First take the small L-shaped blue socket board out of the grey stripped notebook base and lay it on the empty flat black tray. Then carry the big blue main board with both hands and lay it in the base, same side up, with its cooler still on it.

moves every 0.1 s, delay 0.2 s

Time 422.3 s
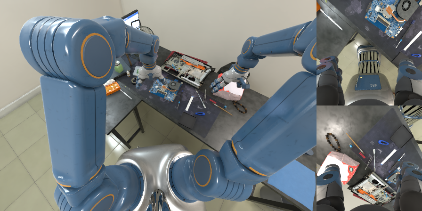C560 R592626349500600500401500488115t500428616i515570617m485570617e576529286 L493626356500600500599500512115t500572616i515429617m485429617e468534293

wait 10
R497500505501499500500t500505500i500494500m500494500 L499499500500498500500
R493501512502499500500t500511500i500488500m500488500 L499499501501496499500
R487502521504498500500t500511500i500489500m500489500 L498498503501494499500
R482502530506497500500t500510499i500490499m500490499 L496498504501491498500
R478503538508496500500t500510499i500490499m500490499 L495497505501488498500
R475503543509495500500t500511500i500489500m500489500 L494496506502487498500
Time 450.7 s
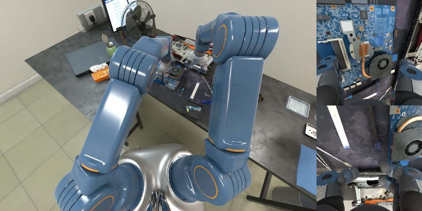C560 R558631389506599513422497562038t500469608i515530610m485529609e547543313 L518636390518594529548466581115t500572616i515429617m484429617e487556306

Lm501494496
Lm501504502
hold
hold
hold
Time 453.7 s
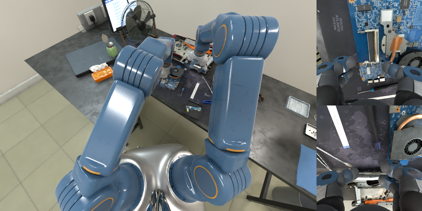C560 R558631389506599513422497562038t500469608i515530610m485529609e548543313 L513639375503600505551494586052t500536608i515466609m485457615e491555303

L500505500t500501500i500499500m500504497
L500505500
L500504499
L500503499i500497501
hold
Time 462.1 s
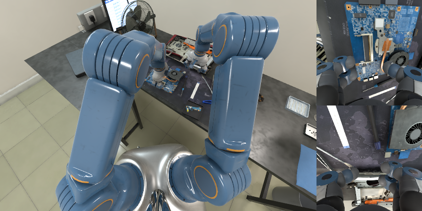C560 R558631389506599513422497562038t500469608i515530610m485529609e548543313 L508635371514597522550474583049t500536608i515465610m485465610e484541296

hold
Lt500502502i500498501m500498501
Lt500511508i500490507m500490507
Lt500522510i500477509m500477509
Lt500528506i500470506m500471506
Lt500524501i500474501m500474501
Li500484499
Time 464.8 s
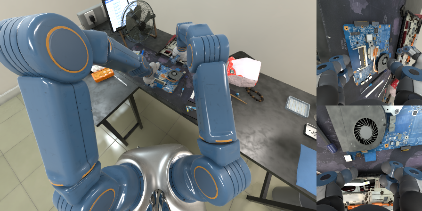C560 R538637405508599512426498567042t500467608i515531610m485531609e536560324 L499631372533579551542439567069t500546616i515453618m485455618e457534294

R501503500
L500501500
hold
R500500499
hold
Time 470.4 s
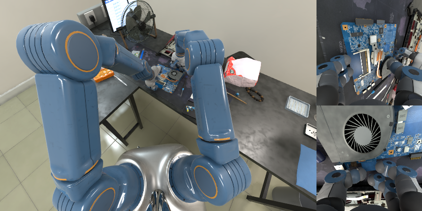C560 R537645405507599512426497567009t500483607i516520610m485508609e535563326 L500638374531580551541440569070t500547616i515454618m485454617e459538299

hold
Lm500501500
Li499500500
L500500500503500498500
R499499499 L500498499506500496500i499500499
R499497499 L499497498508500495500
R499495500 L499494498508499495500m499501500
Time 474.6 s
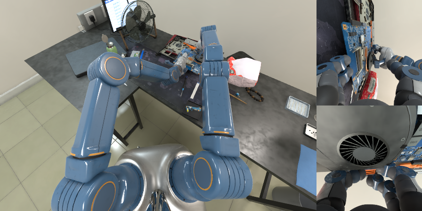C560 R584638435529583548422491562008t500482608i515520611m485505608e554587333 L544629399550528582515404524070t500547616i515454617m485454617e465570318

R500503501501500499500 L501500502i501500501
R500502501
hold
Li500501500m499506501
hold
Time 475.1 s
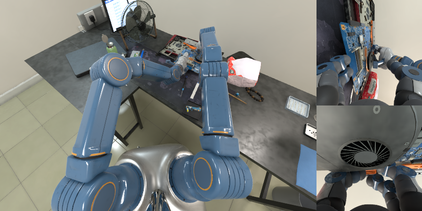C560 R584638435531582549422492562008t500483608i516521611m485505608e554589333 L544629400549529582515404524070t500547616i515454618m485454617e466570318

Rt500505497i499494496 Li500500499
Rt500502499i500498499 L501499501
Rt500499500i500501500m500501499 Lm499505500
Rt500498500i500501500m500503498
Ri501502500m500504499
Rt500497500i501503500m500504500 Lm499504499
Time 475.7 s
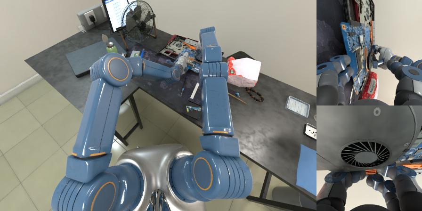C560 R584638436531581549422492562009t500482609i515521611m485505607e554589333 L544629400549529582515404524069t500547616i515454617m485455618e466570318

Rt500494499i501506499m500509501
Rt500493499m500512502 Lm498503499
Rt500494499i500505498m500512502
Rm500509503 Lm498502500
Rt500497500i500500499 Lm499501500
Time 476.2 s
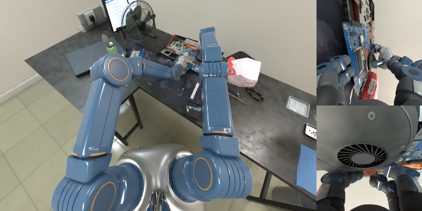C560 R584638436531581550422492562022t500476608i516526610m485515607e554589333 L545629400549528582515404524069t500547616i515454617m485457617e466570318

Rt500499500m500501501
Rt500502500i500498500m500498500
Rt500505498i500496499m500496498
Rt500507497i500495498m500495497 Lm499501501
Rm500496498
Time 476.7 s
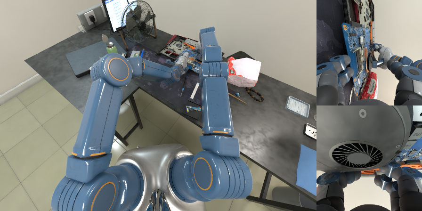C560 R584638436531581550422492562027t500474607i515526609m485520609e554589333 L545629401549528582515404524069t500547616i515454617m484455617e466570318

R499500499i500497499m500497499
R498497498 L500500500i500501501
R497492497t500502500m500499501 Lm499503500
R498488496t500500501i500500501m500505502
R499485493499500501500t500496503i500501502m500507502 Li500501500
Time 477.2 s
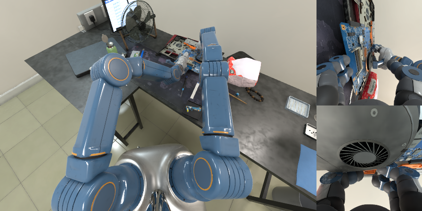C560 R584638435531581549422492562017t500480605i515522607m485516607e554585332 L545629401549528582515404524071t500547616i515453617m484454618e466570318

R499483489498500502500
R499488492498500501500m500504501
Lm500502499
Lm501502499
R500500499
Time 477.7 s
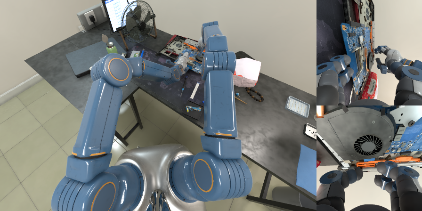C560 R583631432529583548422492562024t500476608i515523609m485522609e553576331 L545629401549528583515404524070t500547616i515454618m484455618e466570319

hold
hold
hold
R500497497499500500500t500496500i500504500m500504500
R500493494498500501500t500494500i500505500m500506500
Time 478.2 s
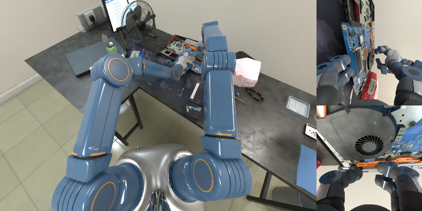C560 R583631432529583547422492562024t500476608i515523609m485522609e553576330 L545630401549528583515404524070t500547616i515454618m485455617e466570318

R500489489495499503500t500495500
R500487483493498504500
R500487478490498505500
R499487475488498506500
R501488473486498507500
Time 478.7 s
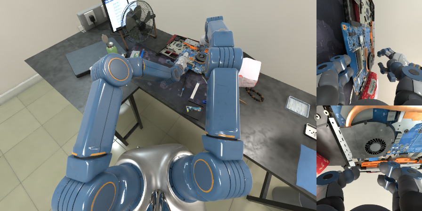C560 R583626425524589538421495561035t500471608i515528609m485528609e555569328 L545630401549528583515404524070t500547616i515454618m485455617e466570319

R501490472485498507500 Lm501501500
R500492475487498507500
R500494479489498506500
R501495484491499504500
R500497490494499502500
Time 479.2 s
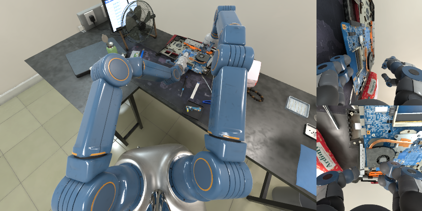C560 R583621411511598516419499559035t500471608i515528609m485528609e560568327 L545630401549528582515404524070t500547616i515454617m485454617e466570319

R500499495 Lm500502501
hold
Lm499502500
hold
R500499500500500501500
L501499501
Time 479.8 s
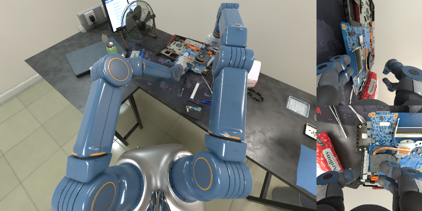C560 R583620409509599511418500558035t500470608i515528609m485528609e560570327 L545630401549528583515404524070t500547616i515454617m485454618e466570318

R500500499 L503499502
L504500502500501500500
L504500503
L503499504
L503499504
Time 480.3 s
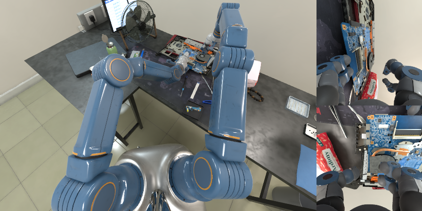C560 R583620409508599511418500558035t500470608i515528609m485528609e561570327 L546630402550528582515404524070t500547616i515454617m485455618e467572319

L503501503500501500500
L503502503
L502501503
L502500503
L502500504500501500500
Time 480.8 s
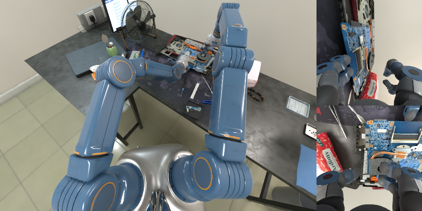C560 R583620409508599511418500558035t500470608i515528609m485528609e561570327 L548630404550528582515404524069t500547616i515454617m485455617e469574319

L502500504
L501499505m500500499
L502499504
L502499504500501500500
L501498503
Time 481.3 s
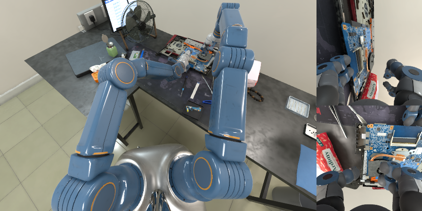C560 R583620409508599511418500558035t500470608i515528609m485528609e561570327 L549630406551529581516404524069t500547616i515454617m485455617e470575319

L500499502m500500501
hold
hold
R499499498 L500500499
R499497496
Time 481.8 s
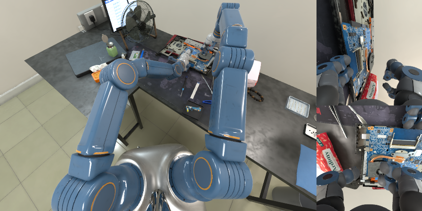C560 R583620409508599511418500558035t500470608i515528609m485528609e561570327 L549630407552529581516404524070t500547616i515454617m485455617e470576320

R498494493 L499500498
R497493490 L498500497
R495491488 L496500494
R494491485 L494499491
R494490484 L490495488
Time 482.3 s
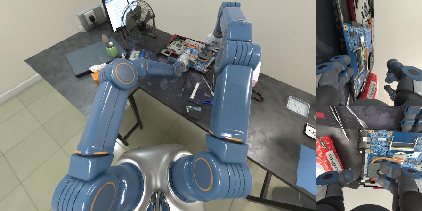C560 R581618405508599511418500558035t500470608i515528609m485528609e560559323 L548630406552529581516404524070t500547616i515454617m485455618e468575320

R495490485 L488491486499500501500
R494490486 L486485487496500503500
R495490485 L485481489492500505500
R495490485 L484477492489500508500
R495490485 L485475494487500510500
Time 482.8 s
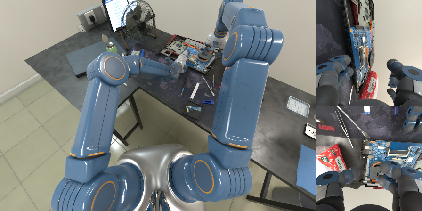C560 R578613397508599512418500558035t500470608i515528609m485528609e558547315 L542626400551534579519406528070t500547616i515454617m485455618e463563316

R495491487 L486475495486500509500
R496492488 L487476496488500508500
R497495492 L490480498491500506500
R498497496 L494486498494499504500
R499499498 L496493499497499503500
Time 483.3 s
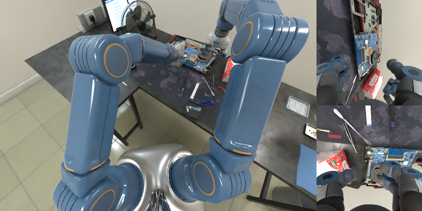C560 R576608390508599511418500558035t500470608i515528609m485528609e558540309 L534613397544558569533418548070t500547616i515454617m485455618e477544301

hold
hold
R500499500
hold
L500500500
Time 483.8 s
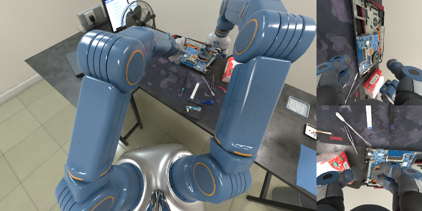C560 R575608389508599511418500558035t500470608i515528609m485528609e558539308 L533610397542562567535422551070t500547616i515454617m485455618e481542298

hold
hold
hold
hold
hold
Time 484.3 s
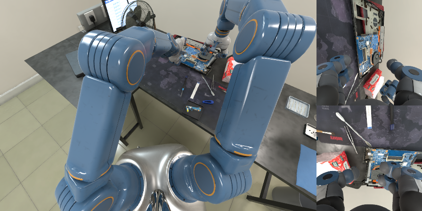C560 R575608390508599511418500558035t500470608i515528609m485528609e558539308 L533610397541562567535422551070t500547616i515454617m485455618e481542298

hold
hold
hold
hold
hold
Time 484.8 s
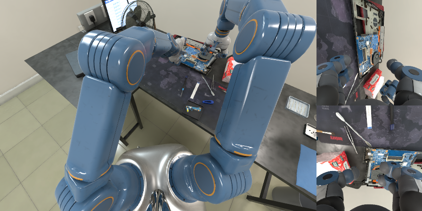C560 R575608390508599511418500558035t500470608i515528609m485528609e558539308 L533610397541562567535422551070t500547616i515454617m485455618e481542298

done
